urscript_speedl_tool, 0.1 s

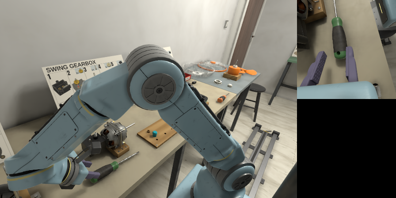R -132 456 347, 52 71 48, 68 0 -73, 42. Base. Camera 509, 3 47 88, 100 -7 0

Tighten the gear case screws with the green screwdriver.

speedl(in_tool([0.001, 0.004, 0.051, 0.00, 0.00, 0.00]), a=5)
rq_move(105)
set_base([0.000, 0.000, 0.00])
